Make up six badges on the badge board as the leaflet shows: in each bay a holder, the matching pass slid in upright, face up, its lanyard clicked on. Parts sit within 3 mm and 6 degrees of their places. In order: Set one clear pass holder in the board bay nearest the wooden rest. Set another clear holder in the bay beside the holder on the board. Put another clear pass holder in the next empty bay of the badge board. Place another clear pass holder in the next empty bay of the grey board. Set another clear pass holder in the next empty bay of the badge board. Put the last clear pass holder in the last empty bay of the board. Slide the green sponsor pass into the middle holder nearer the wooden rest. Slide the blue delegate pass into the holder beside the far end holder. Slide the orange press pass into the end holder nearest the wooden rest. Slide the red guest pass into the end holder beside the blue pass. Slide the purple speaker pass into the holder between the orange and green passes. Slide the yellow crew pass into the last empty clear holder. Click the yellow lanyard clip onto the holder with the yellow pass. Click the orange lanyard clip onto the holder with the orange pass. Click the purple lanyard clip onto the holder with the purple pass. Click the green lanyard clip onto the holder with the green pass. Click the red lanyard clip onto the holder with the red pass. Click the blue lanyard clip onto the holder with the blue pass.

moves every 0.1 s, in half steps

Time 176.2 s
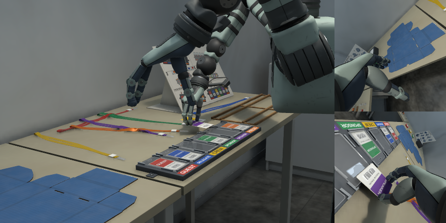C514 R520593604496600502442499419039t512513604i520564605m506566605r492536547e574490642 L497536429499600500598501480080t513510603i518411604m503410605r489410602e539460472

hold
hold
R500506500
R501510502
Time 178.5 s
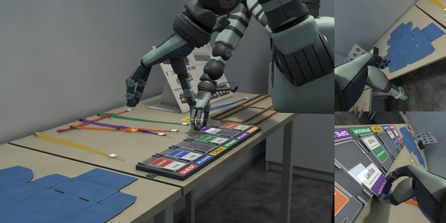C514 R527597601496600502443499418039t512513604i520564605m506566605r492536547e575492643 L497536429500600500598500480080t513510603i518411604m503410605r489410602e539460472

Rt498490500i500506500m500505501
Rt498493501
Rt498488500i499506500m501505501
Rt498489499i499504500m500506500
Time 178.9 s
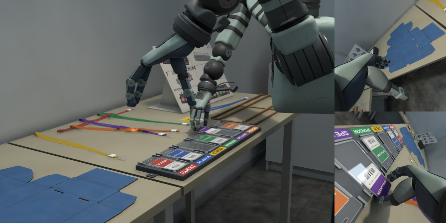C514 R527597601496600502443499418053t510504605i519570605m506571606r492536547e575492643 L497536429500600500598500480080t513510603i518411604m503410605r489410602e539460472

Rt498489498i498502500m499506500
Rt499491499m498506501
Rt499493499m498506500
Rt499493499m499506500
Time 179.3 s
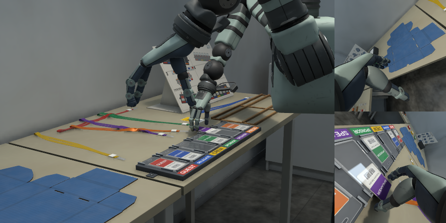C514 R527597601496600502443499418069t508493603i518571605m504578606r492536547e575492643 L497536429500600500598500480080t513510603i518411604m503410605r489410602e539460472

Rt499493499m500506500
Rt499493498m500506500
Rt499492497m500506500
Rt499491496m500506499
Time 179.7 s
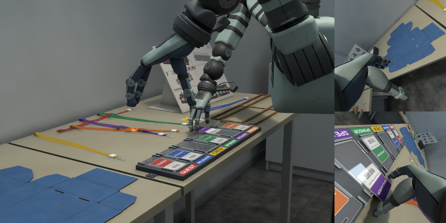C514 R527597601496600502443499418080t507484601i518571605m504586606r492536547e575492643 L497536429500600500598500480080t513510603i518411604m503410605r489410602e539460472

Rt499491495i500503501m500518495
R503490500m500518495
R501484504i500503501m500518494
R497486520503500498500i500504500m500513494
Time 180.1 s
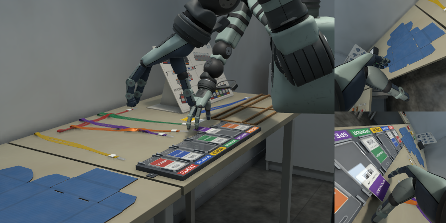C514 R526595601496600502443499418080t506477596i518575606m504606601r492536547e576491642 L497536429500600500598500480080t513510603i518411604m503410605r489410602e539460472

R493494540504498495500i500505500m500511495
R490500557502496493500i500505500m500508496
R489502566501498492500i500504500m500506497
R492514550502498493500i500504500m500505497
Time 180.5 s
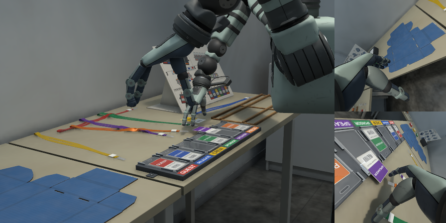C514 R524595613501600504444504417080t506477596i518581606m504616595r492536547e576489642 L497536429500600500598500480080t513510603i518411604m503410605r489410602e539460472

R496522528502498496500i500504500m500504498
R500516510t500500501i500504500
R501506502i500506499
R502500499
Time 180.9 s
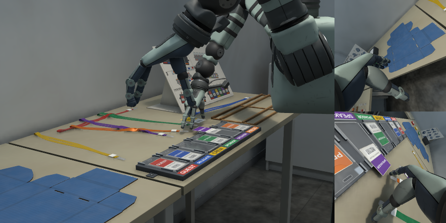C514 R524599616503600505445505417080t506479598i518586605m504620594r492536547e574491642 L497536429500600500598500480080t513510603i518411604m503410605r489410602e539460472

hold
R503498498i500501500
R513498488i500499500
R528498477
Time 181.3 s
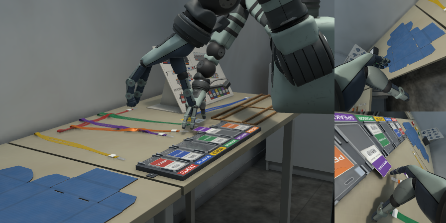C514 R526599614503600505445505417080t506479598i518587605m504620594r492536547e574491642 L497536429500600500598500480080t513510603i518411604m503410605r489410602e539460472

R533496471i500501500
R533496471i500498501e517494503
R531496472e517496503
R534498475i500501500
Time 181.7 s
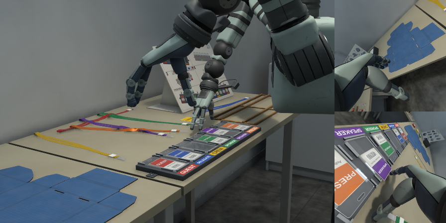C514 R532598608502600505445505417080t506479598i518586605m504620594r492536547e577490642 L497536429500600500598500480080t513510603i518411604m503410605r489410602e539460472

R530498480
R528498484
R524502492i501504499
R520504497i502503499
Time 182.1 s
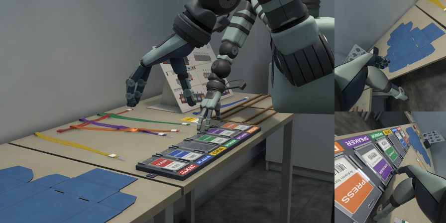C514 R537598606502600505445505417080t506479598i517591604m504620594r492536547e580489642 L497536429499600500598500480080t513510603i518411604m503410605r489410602e539460472

R518502501i503502499
R518502501i504499501
R514502499i503495502
R512500499i502494502
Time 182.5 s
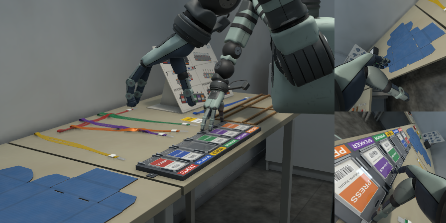C514 R540598606502600504444505417080t506478598i519592603m504620594r492536547e582489643 L497536429500600500598500480080t513510603i518411604m503410605r489410602e539460472

R509500498i501495502
R504500499i500497501
R499490506i499497501
R496478511
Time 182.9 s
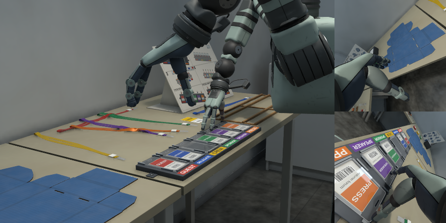C514 R540597607503600504445505417080t506478598i518587605m504620594r492536547e582488642 L497536429500600500598500480080t513510603i518411604m503410605r489410602e539460472

R496480508
hold
hold
hold
R489486523t506514507i502499500m501467512r500498508e490484487
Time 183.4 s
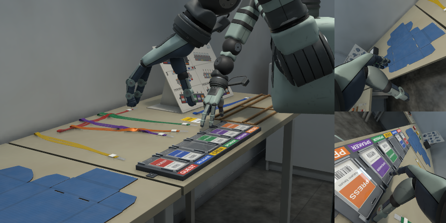C514 R540595607503600505445505417080t506478598i518585605m504620594r492536547e583486641 L497536429500600500598500480080t513510603i518411604m503410605r489410602e539460472

R476474548t506518507i502495500m501463512e491474482
R464474572498502501500t505520506i502492500m501465508e497488492
R455482588497502502500t502514502i501494499m501483501
R451492598495502504500t501511500m500490499
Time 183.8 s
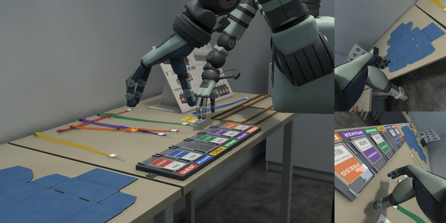C514 R532590621502600504444504417067t512498605i520576607m505581606r492534555e582483639 L497536429499600500598500480080t513510603i518411604m503410605r489410602e539460472

R451500601495502504500t501510500i500496499m500492500
R451510598497504502500t500504500i500498499m500495500
R452520593497504502500t500504500i500497500m500495500
R464530569t500504500i500499500m500499500
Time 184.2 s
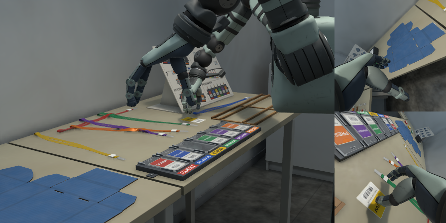C514 R521592642500600500442500418054t513506604i520573605m505573605r492534555e578493644 L497536429499600500598500480080t513510603i518411604m503410605r489410602e539460472

R479536545t501516499i500494500m500494499r500500499
R493524520t500501500i500499500m500499500r500500501
Ri500499500m500499500
R500498497r500500501
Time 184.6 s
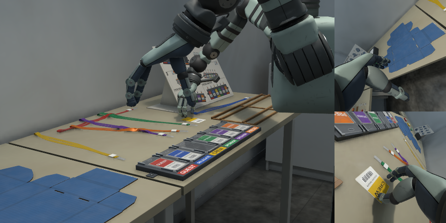C514 R518598648500600500442500418045t513512604i520570605m505570605r492534556e575500646 L497536429500600500598500480080t513510603i518411604m503410605r489410602e539460472

hold
R502500499
R501508502
R501518504498500501500
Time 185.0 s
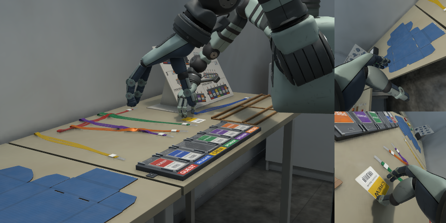C514 R518598648500600500442500418049t513509604i520570605m505570605r492534556e575500647 L497536429499600500598500480080t513510603i518411604m503410605r489410602e539460472

R501518502
R503514500
R502510499
R502512499
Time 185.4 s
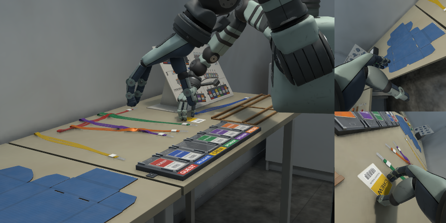C514 R518601648499600499442499418049t513508604i520570605m505570605r492534556e574503647 L497536429499600500598500480080t513510603i518411604m503410605r489410602e539460472

R503514498
R504514499500500500500
hold
Rt499503501
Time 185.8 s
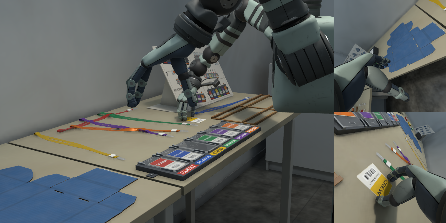C514 R518601648499600500443499418050t513507604i520570605m505570605r492534556e573503647 L497536429499600500598501480080t513510603i518411604m503410605r489410602e539460472

Rt499504500i500498500m500499500 L501498502
Rt499507500i500495500m500495500
Rt499510500i500491500m500492500
Rt499513500i500490500m500490500
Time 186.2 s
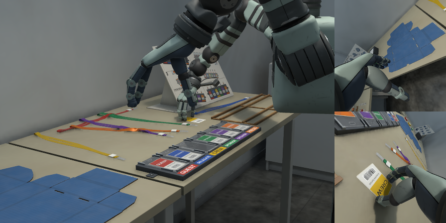C514 R518601648499600500443499418046t513507605i520568605m505564605r492534556e573503647 L497536429499600500598500480080t513510603i518411604m503410605r489410602e539460472

Ri500495500m500496500
Ri500495500
R506514501t500501500i500498500
Rt500506499i499496499m500497499r500500499
Rt500511499i499493499m500495499r500500497
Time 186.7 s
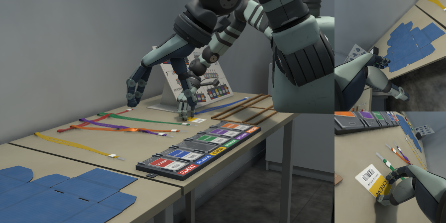C514 R518601648499600500443500418041t513508605i520563605m505561605r492534555e573503647 L497536429499600500598500480080t513510603i518411604m503410605r489410602e539460472

Rt500513499i499493499m500494499
hold
Rt500513499r500500498
Rr500500498
hold
Rr500500498
R506512501
R506506501
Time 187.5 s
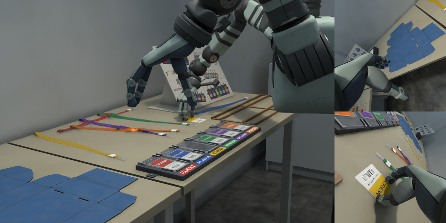C514 R518601648499600500443500418039t513508605i520560605m505561605r492534550e573503647 L497536429499600500598500480080t513510603i518411604m503410605r489410602e539460472

R506500501r500501498
R506494501
R504488499
R503476498r500501498
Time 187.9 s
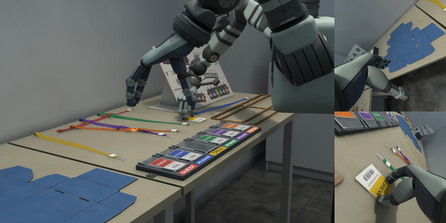C514 R518601649499600500442499418039t512509605i520560605m505562605r492535549e574502647 L497536429500600499598500480080t513510603i518411604m503410605r489410602e539460472

R503470498
R502478499
hold
R502498499
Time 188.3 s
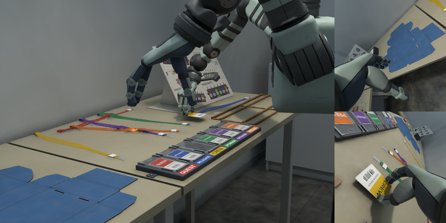C514 R518596648499600500442499418039t512509605i520560605m505562606r492536547e575499646 L497536429499600500598500480080t513510603i518411604m503410605r489410602e539460472

hold
R501496494
R495486474
R488474450e503476490
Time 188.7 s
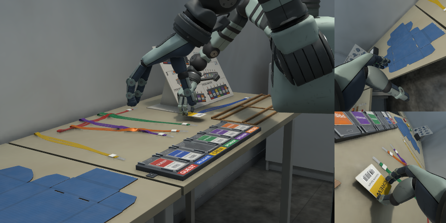C514 R518596647499600499442499418039t512509605i520560605m505562606r492536547e575498646 L497536429500600499598500480080t513510603i518411604m503410605r489410602e539460472

R479472421501500502500
R475480402
R473488393501500502500
R472494391501500502500
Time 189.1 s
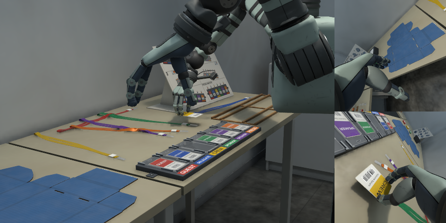C514 R512591628498600500442499418039t512509605i520560605m505562606r492536547e573492642 L497536429499600500598500480080t513510603i518411604m503410605r489410602e539460472

R472496391501500504500
R473498393
R473498393
R472498391501498502500
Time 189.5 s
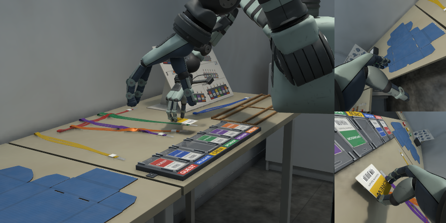C514 R506591605497600501442499418039t512509605i520560605m505562606r492536547e564489637 L497536429500600500598500480080t513510603i518411604m503410605r489410602e539460472

R472500391502498503500e443500463
R473500393501500504500
R471502394
R473508400500500503500
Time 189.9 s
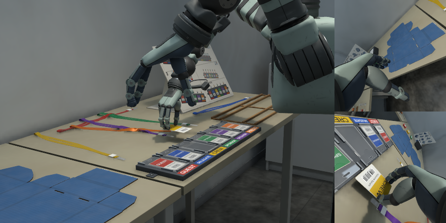C514 R500592582495600502443499418039t512509605i520560605m505562606r492536547e551489627 L497536429500600500598500480080t513510603i518411604m503410605r489410602e539460472

R478516417
R486518441501500502500
R495512469
R500504490
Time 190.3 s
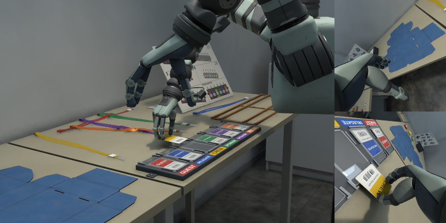C514 R496595569494600503443499418039t512509605i520560605m505562606r492536547e542491619 L497536429500600500598500480080t513510603i518411604m503410605r489410602e539460472

hold
hold
hold
hold
R500500503
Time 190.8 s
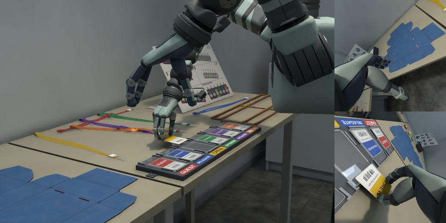C514 R496595568494600502443499418039t512509605i520560605m505562606r492536547e542491619 L497536429499600500598500480080t513510603i518411604m503410605r489410602e539460472

hold
hold
R502498503
hold
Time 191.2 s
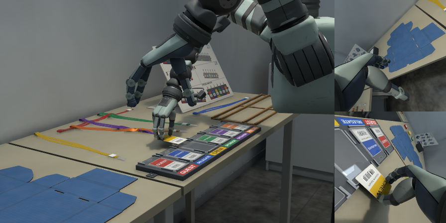C514 R496595569494600502443499418039t512509605i520560605m505562606r492536547e542491619 L497536429500600500598500480080t513510603i518411604m503410605r489410602e539460472

hold
R504504499
R508508497
R510510497
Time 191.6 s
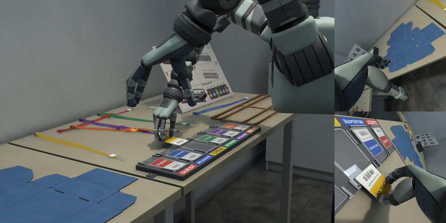C514 R497596569494600502443498418039t512509605i520560605m505562606r492536547e541492619 L497536429500600500598500480080t513510603i518411604m503410605r489410602e539460472

R508506497
R509502496
R514500492
R517500490
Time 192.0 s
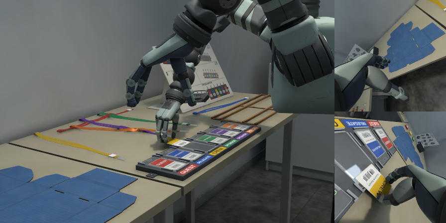C514 R499597567494600502443498418039t512509605i520560605m505562606r492536547e541492619 L497536429500600500598500480080t513510603i518411604m503410605r489410602e539460472

R517498490
R519498489
R519498489
R512500493
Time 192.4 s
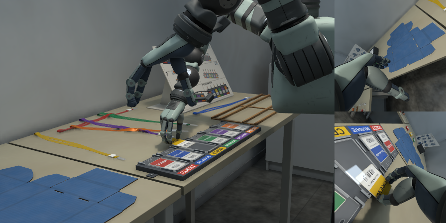C514 R502597565494600502443499418039t512509605i520560605m505562606r492536547e541492618 L497536429500600500598500480080t513510603i518411604m503410605r489410602e539460472

R506500498
hold
hold
Rt498492500i500506501m500505501
Rt498494500
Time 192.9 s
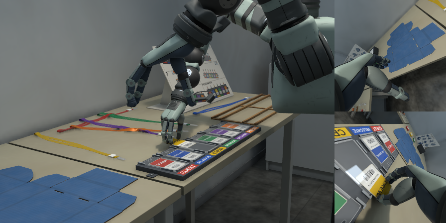C514 R502597565494600502443499418042t512508605i520562606m505563606r492536547e541492618 L497536429500600500598500480080t513510603i518411604m503410605r489410602e539460472

Rt498489499m501506501
Rt498490499i499506500m500506501
Rt499491499i498506500m499506501
Rt499493499i498506500m498506501
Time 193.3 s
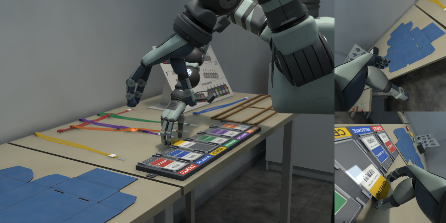C514 R502597565494600502443499418062t509496604i518570606m505571607r492536547e541492618 L497536429500600500598500480080t513510603i518411604m503410605r489410602e539460472

R503498500t499493499i499504500m499506500
Rt499494499i499503500m499506500
Rt499494498i499503500m500506500
Rt499493497m500506500
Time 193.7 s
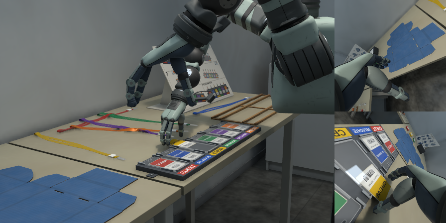C514 R502597565494600502443499418074t508489602i517574606m504578608r492536547e541492618 L497536429500600500598500480080t513510603i518411604m503410605r489410602e539460472

Rt499492497i500502500m500506500
Rt499493497i500502500m500506499
Rt499492496i500505500m499518496
R501490502i500505500m499518496
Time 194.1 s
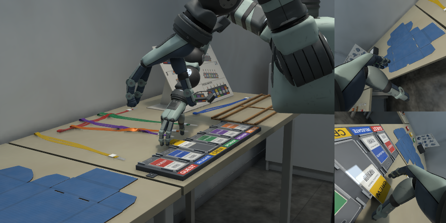C514 R502597565494600502443499418080t507480598i517578606m504592606r492536547e541492618 L497536429500600500598500480080t513510603i518411604m503410605r489410602e539460472

R501484504i500505500m500518495
R498486521500500497500t500498499i500505499m500518492
R497494542502498493500i500505499m500515493
R491498562503498490500i501505499m500512494
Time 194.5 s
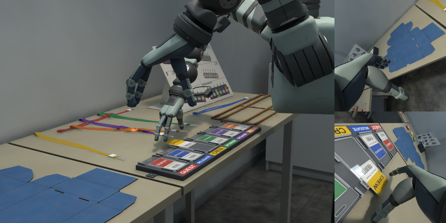C514 R502595571497600503444501417080t507477597i517584605m504613598r492536547e544489620 L497536429499600500598500480080t513510603i518411604m503410605r489410602e539460472

R490504570502498489500m500508496
R493514555501498492500i500503499m500505497
R498522531501500494500i500503499
R500518513i500502499
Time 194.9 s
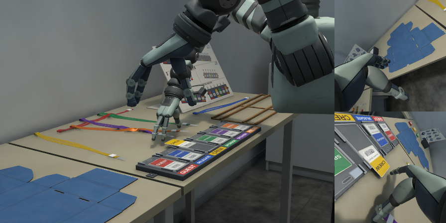C514 R500598581503600504444505417080t507477597i518589604m504619594r492536547e545491623 L497536429500600500598500480080t513510603i518411604m503410605r489410602e539460472

hold
hold
hold
Ri500499501
hold
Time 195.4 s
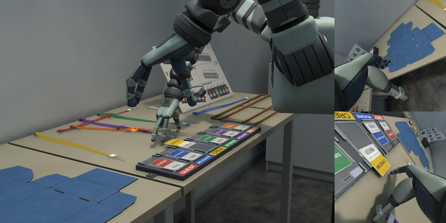C514 R500598581503600504444505417080t507477597i518589604m504619594r492536547e545492623 L497536429500600500598500480080t513510603i518411604m503410605r489410602e539460472

R503498498i500500501
hold
hold
hold
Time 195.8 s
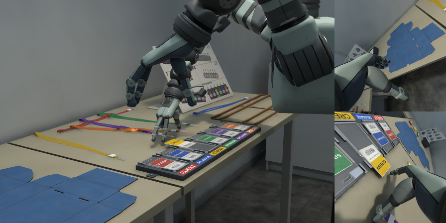C514 R500598581503600504444505417080t507477597i518587605m504619594r492536547e545492623 L497536429500600500598500480080t513510603i518411604m503410605r489410602e539460472

R514498489
R528498477
R534496472
R533496473e502496499
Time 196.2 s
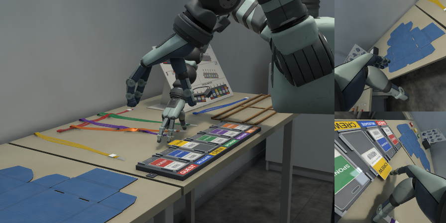C514 R505598576503600504444505417080t507477597i518587605m504619594r492536547e545491623 L497536429500600500598500480080t513510603i518411604m503410605r489410602e539460472

R533498473e500498500
R534498475
R532500479
R528500484i500502499
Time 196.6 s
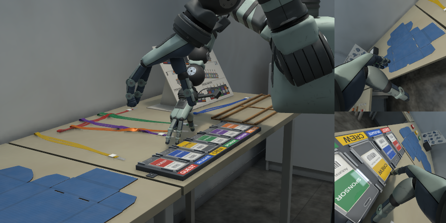C514 R511598571502600504444505417080t507477597i517588605m504619594r492536547e545490622 L497536429500600500598500480080t513510603i518411604m503410605r489410602e539460472

R524502492i500503499
R522502499i502503499
R520502503i503503499
R518502504i504501500
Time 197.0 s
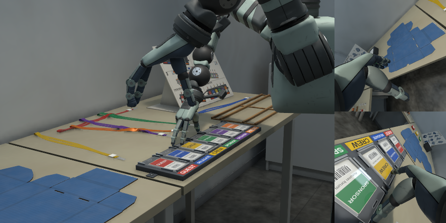C514 R515598571503600504444505417080t507477597i518591603m504619594r492536547e546490623 L497536429500600500598500480080t513510603i518411604m503410605r489410602e539460472

R514502502
R512502499i502498501
R509500498i501495502
R504498499i500494502
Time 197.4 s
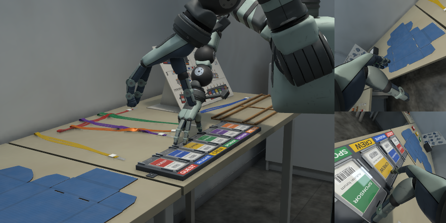C514 R517598571502600504444505417080t507477597i519591604m504619594r492536547e547490624 L497536429500600500598500480080t513510603i518411604m503410605r489410602e539460472

R499488506i499494502
R496478511i498494502
R496482508i498497501
R498492504i499501500
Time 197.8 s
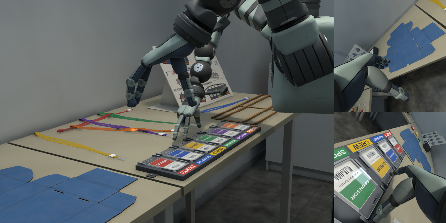C514 R516595572503600504444505417080t507477597i517585605m504619594r492536547e549487624 L497536429499600500598500480080t513510603i518411604m503410605r489410602e539460472

R500498500i500503499
hold
Ri501503499
Rt501501501i500502499m500493504
